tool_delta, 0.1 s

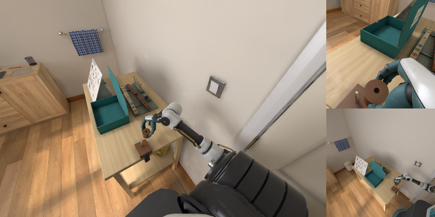R -91 569 417, -30 90 -31, -72 0 70, 38, tips 16 18 124, 25 72 126, 7 71 125, -10 43 56, -22 42 51. Base. Head -40 42. Camera 706, 0 68 73, 100 -1 0

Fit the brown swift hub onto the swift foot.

R511499505500500500485t504541485i497478494m499482493r500500500l500500500 B500500500 E500500
